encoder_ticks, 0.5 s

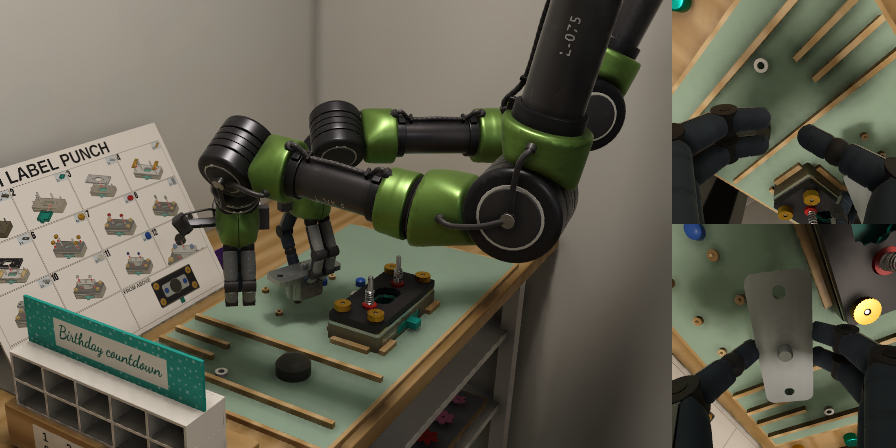R joints -39 15 76 -36 -71 -115, 521 53 98, 0 0 -100, -94 35 0, 38, tips 0 -27 144, 12 28 146, -12 28 146. L joints 6 3 94 33 -74 121, 525 208 111, 0 0 -100, 64 -77 0, 20, tips 0 19 129, 12 -18 130, -12 -18 131. Torso joints 786. Base. Camera -110 1019 630, 48 -80 -37, -85 -52 2
1608,2216,2913,1641,1239,742,38,0,-27,144,12,28,146,-12,28,146,2113,2078,3114,2427,1204,3424,20,0,19,129,12,-18,130,-12,-18,131,786,0,0,2048

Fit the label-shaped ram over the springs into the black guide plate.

1606,2009,3285,1743,1196,479,23,0,-1,134,12,6,140,-12,6,140,2113,2078,3114,2427,1204,3424,20,0,19,129,12,-18,131,-12,-18,130,786,0,0,2048
